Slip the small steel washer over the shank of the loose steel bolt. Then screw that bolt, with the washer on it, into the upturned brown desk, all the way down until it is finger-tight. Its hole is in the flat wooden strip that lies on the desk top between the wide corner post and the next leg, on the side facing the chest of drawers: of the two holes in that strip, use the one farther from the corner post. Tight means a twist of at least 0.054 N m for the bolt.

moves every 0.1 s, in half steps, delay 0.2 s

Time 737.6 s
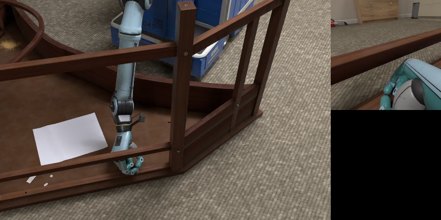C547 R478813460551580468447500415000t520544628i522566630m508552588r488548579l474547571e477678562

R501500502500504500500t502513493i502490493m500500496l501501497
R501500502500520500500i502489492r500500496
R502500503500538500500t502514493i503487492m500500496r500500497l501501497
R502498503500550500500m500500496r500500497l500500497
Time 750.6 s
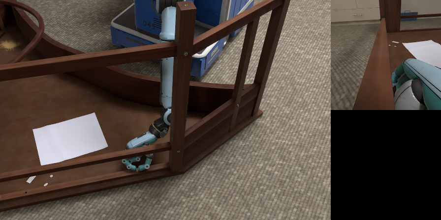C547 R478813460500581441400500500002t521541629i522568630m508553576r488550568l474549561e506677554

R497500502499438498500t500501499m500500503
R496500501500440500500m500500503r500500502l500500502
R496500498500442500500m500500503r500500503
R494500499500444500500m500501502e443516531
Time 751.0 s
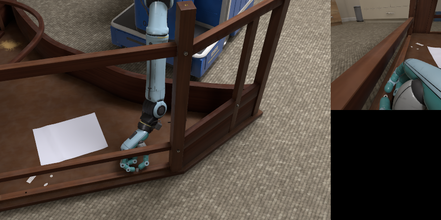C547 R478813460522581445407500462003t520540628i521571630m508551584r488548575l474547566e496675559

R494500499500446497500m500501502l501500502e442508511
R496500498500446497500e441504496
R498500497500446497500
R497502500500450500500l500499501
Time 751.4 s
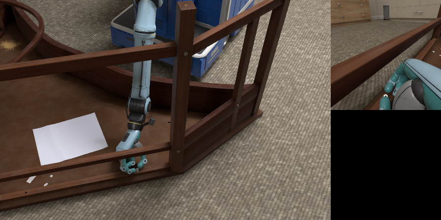C547 R478813460538581455424499435003t521541628i521571630m508552587r488548578l474547569e487677564

R497498500500466500500
hold
R498498501500494497500l501500501
hold
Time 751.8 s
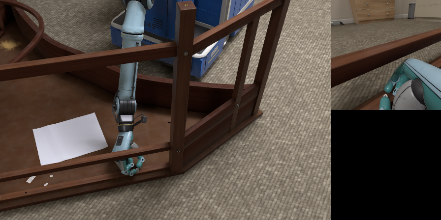C547 R478814460549581468445499416003t521541628i521571630m508552588r488548578l474546570e478678562

hold
hold
Ri500499499
Rt500503500i501495499
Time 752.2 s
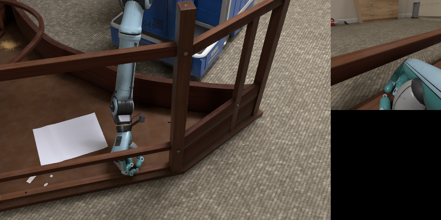C547 R478813460550581469448500415003t521541628i521571630m508552588r488548578l475546571e477678561

Rt500504501i501495500
Rt500504500i500495500
R500500500500502500500t500504500i500495500
Rt500499500i500495500
Rt501502498i501497498l500500499
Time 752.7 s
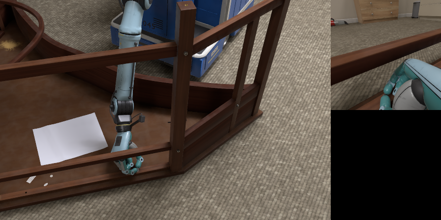C547 R478813460551581469448500415000t521544628i522566630m508552588r488548578l475546571e477678561

R503502500500502500500t501508495i501493495m500500497r500500497l500500497
R503500500500504500500t502513493i503490493m500500496
R501500502500520500500t502513493i503488492r500500496l501501497
R503498500500536500500t502514493i502487492m500500496r500500497l501501497
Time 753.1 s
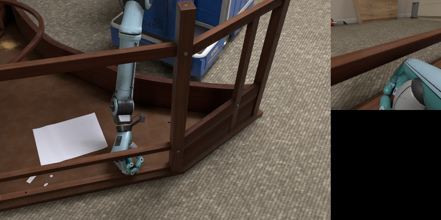C547 R478813460550581468446500416000t521543628i522566630m508552587r488548577l475547569e477678561

R506498501498548501500m500500496r500500497l501501497
R504498499498552501500m500500496r500500497l500501497e557496511
R504498499500552500500m500500496r500501497l500500497
R504498499501554502500
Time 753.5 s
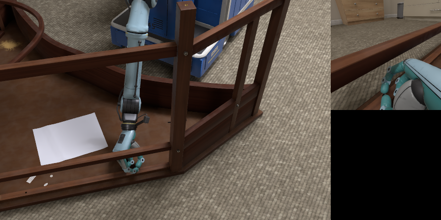C547 R478813460543580459431500428000t519545627i529565631m508552581r488548573l475548565e482677564

R504498499501558502500t505512495i496487491m500500496r500501497l500501497
R504498499501562502500
R504500499501566502500i498486490m500501497r499501497
R506502501501570502500t505514492i503488492l500501499
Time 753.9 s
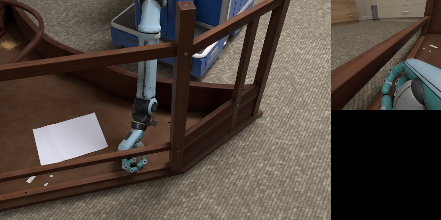C547 R478813460528580447412500453000t519544628i524566631m508552577r488549569l474549562e491675562

R507500499501572502500
R507498497501570502500m500501500r500502499
R507498497501560502500
R505498496501538502500t503514493i499487491
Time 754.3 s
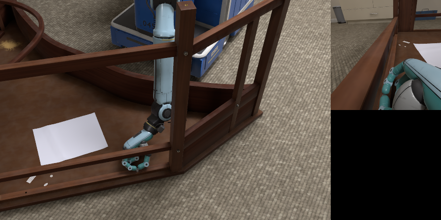C547 R478814461506580441400500491000t522543628i526565630m508553575r488550567l474550560e502675556

hold
R499500498500506500500
Ri503489493
hold
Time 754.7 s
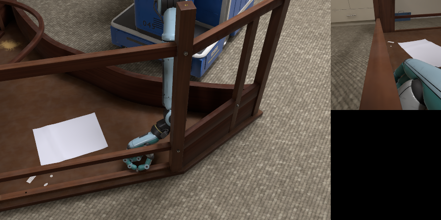C547 R478813460493581441401500512000t521543629i522565630m508554575r488551566l474550560e509680555

Rt502513494i501490494
Rt501505498i497495497
Rt500499501i497500500
R500500500502498499500t501499500
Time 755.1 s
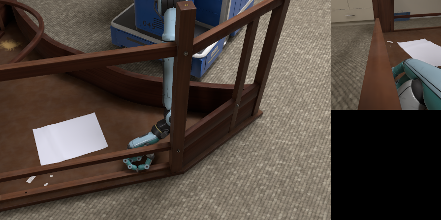C547 R478813460492581441401500513000t521543628i524565630m508554575r488552566l474550560e509680555

R499500498500496500500t500498500i499501500
R498498497500478500500t500498500i499502500
R495498497500454500500t500497500i499503500
R495498497500434500500i500505500m500499506r500497503l501498504e444468517
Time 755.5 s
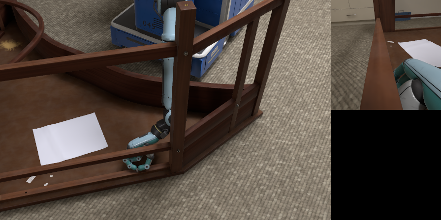C547 R478814460493581441401500512000t521542629i522565630m508554575r488552566l474550560e509680554

R494502502500428500500t500500499m500499507r500499504l500498504e435480531
R497502502500434500500i500503499m500500507r500498508l501498507e437494543
R496500501499440498500m500500507r500499505l500499504
R497500500500442497500m499499506
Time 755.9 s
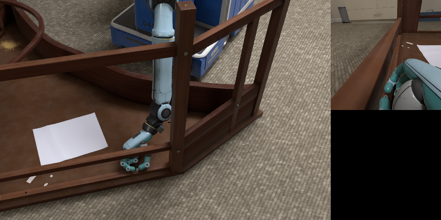C547 R478813460513581443403499477004t521540628i522570630m508553581r488550570l474548564e501676556

R496500501500442497500r500500502l500500502
R494500499500444500500t499500500r500500502e446520541
R494500499500446500500m500500501r500500502l501500502e447512520
R496500498500448500500r500500502l501500502e444500491
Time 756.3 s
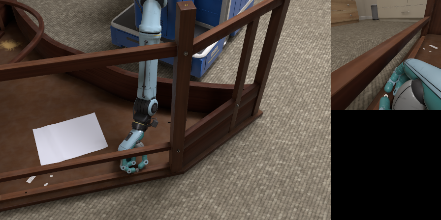C547 R478813460532581451416500446003t521540628i522572629m507552587r488549575l474547568e492677563

R496500498499450498500r500500502e440492473
R497500500500450497500r500499502
R497500500500460497500
R498498501500474497500
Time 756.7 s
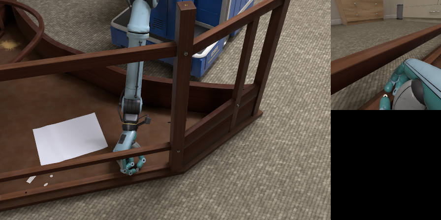C547 R478814460544581462436499423003t520540628i522572629m507552588r488549578l475547571e483678564

hold
hold
hold
R499500498500500500500
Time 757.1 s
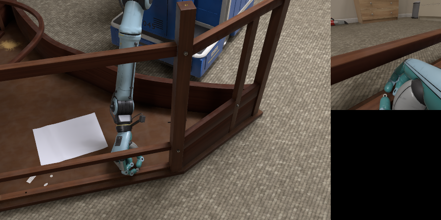C547 R478813460550581469448500415003t520540628i522572629m507552588r488548579l475547571e477677561

Rt500504500i500497500
Rt500505500i500496500
R502498499500502500500i500495500
Rt500503500i500495500
Rt500498500i500495500
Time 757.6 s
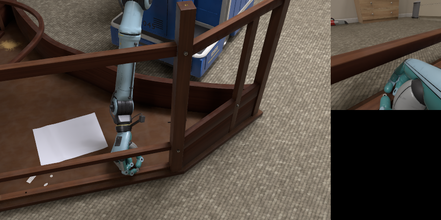C547 R478814460550581469448500415000t520543628i522569630m507552588r488548579l475547571e477677561

R499500498500502500500i501495500
R500500500t501503498i500498498r500500499
R501502502500504500500t501509496i501494496m500500497r500500497l500500498
R502500503500518500500t502514493i502490493m500500496r500500496l501500497
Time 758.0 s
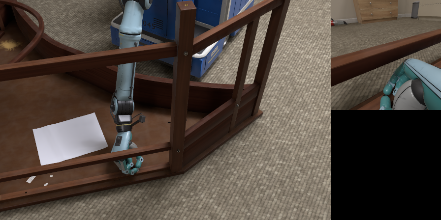C547 R478813460550581469447500415000t520542628i522565630m507552588r488548579l475547571e477677561

R501500502500536500500i503488493
R502500503500548500500t502514493m500500496r500500496l501501497
R504500502500552500500i501487492m500500496l501501497
R506498501500552500500m500500496r500500497e557492495
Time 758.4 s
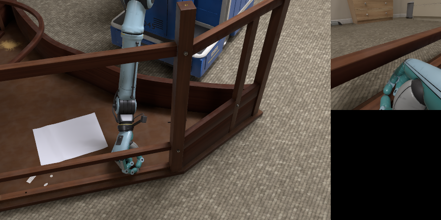C547 R478813460547581465440500420000t520544628i524566630m507552584r488548575l475547568e480677562

R506500501501554502500m500500496r500501497l500500497
R502498496500558503500t502513495i497496498m500500496r500501497
R502498496501562502500t503512495m500500497r500501497l500500497
R502498496501566502500t503509497i498497499m500501498l500501498
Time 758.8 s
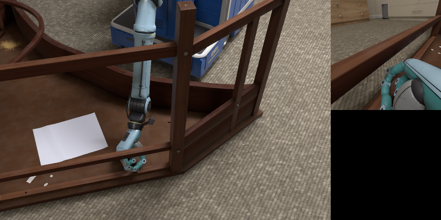C547 R479814461535580452419501442000t519546626i527558626m507552579r489548571l475548565e489676563

R502502499501570502500t503506498i500499499m500501500r499502499l500501499
R503502498501572502500t503504499i500501500m500501502r499501501l500500501
R505502496501572502500m500500504r500500503l500499503
R505502496503562500500i500501501m500499505r500499504l501499503
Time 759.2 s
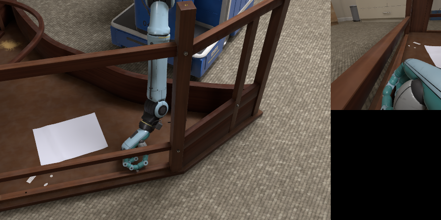C547 R478813461515580443403501475000t518546627i523559628m507553576r488549568l474549562e500674556

R503502498503540500500l501499503
Rt503504500i500499500r500500501
Ri500497499
R499502498t502504499m500501499l500501499
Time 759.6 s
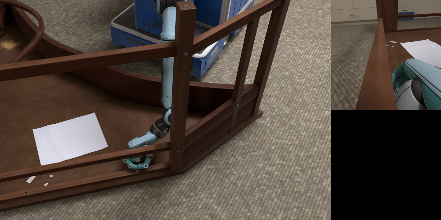C547 R478813460494581441401500511000t519548626i523562628m507552581r488549572l475547565e508679554

Rt502505499i501496498r500501499
hold
Rt502503499i500498499m500500501l501500500
Rt501498500i499504500m500500503r500499503l500500502
Rt501493502i498508501r500499506
R499502498500496500500t501492503i499508502m500500503
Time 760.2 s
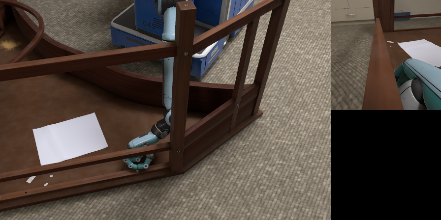C547 R478813461493581442401500513000t519548626i523562628m508553581r488550572l475548565e509679554

R498500497498478501500t501491503i499506501m500500503r500499503l500500502
R493500495498452501500t501492504r500499502
R493502495500434500500t501493503i500501500m500500503l500500502e443474518
R493502501502428499500t500499500
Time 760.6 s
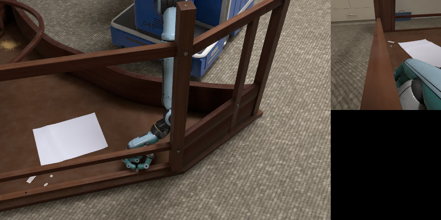C547 R478813460494581442400500510000t520544626i522570630m508552585r488548578l474548567e508678554

R497502502500432497500t500502499l500499501
R496500501499438498500m500500501
R496500501499442498500l501499501
R494500499499442498500
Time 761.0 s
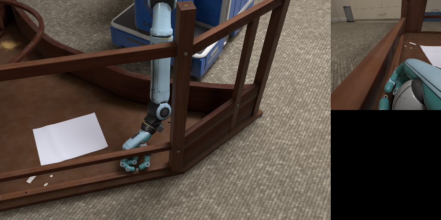C547 R478813460516581444404500472005t521539628i522571630m508552587r488547579l474548569e499675557

R494500499499444498500e443518538
R494500499500444500500l500500501e443510518
R496500498500446500500e441498491
R495500497500448500500e439494475
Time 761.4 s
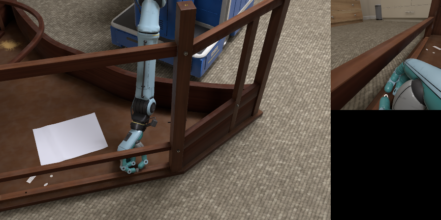C547 R478813460534581452419500442004t521540628i522571630m508552588r488547579l475547570e490677564

R496500498500450497500e442496472
R497498500500462497500
hold
hold
